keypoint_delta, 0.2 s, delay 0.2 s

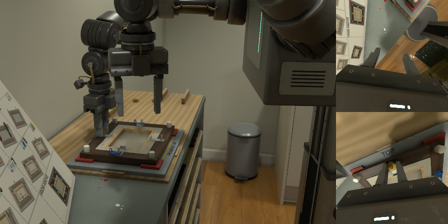R -194 413 1046, 0 100 0, 35 0 94, 22. L -57 236 722, 0 100 0, 97 0 23, 64. Base. Camera 472, 0 32 95, 100 -1 0

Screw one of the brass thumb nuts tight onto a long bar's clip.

R501499500478501527517501473 L500500500 B500500500
